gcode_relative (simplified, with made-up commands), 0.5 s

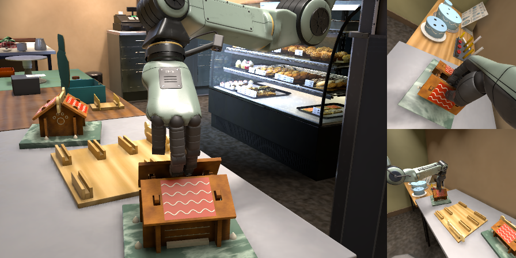R 610 123 128, -5 -14 -99, 35 93 -15, 4, tips 19 44 148, 31 67 151, 8 68 151, -13 50 69. Camera 897 668 371, -47 -83 -29, -87 49 1

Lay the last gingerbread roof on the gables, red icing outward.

G91 G1 X0.3 Y0.3 Z-0.5 A1.5 B-0.4 C0.0 S5.9
M100 (thumb) -0.6 -6.9 1.6
M100 (index) 1.1 5.6 1.5
M100 (middle) -0.2 4.9 2.6
